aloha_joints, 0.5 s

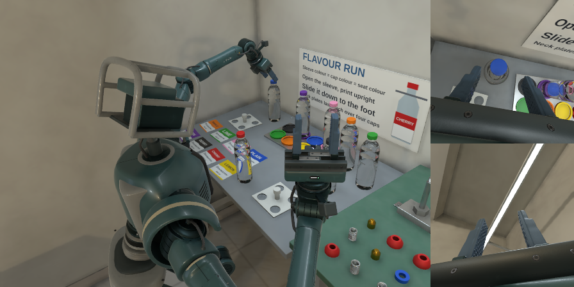R joints 64 73 -49 130 -85 -72 10, 331 -297 504, 1 1 100, 91 -42 0, 50. L joints 127 57 -122 51 -78 68 5, 601 579 243, 55 14 -82, 25 -97 0, 66. Torso joints 244. Base. Camera 71 -734 788, 14 84 -53, 96 -24 -13
[2.223, 0.990, -2.122, 0.883, -1.363, 1.191, 0.080, 0.60, 1.123, 1.280, -0.852, 2.267, -1.484, -1.258, 0.178, 0.45, 0.244, 0.000, 0.000, 0.000]

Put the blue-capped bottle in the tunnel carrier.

[2.153, 0.965, -2.107, 0.816, -1.336, 1.152, 0.043, 0.42, 1.123, 1.280, -0.852, 2.267, -1.484, -1.258, 0.179, 0.45, 0.244, 0.000, 0.000, 0.000]
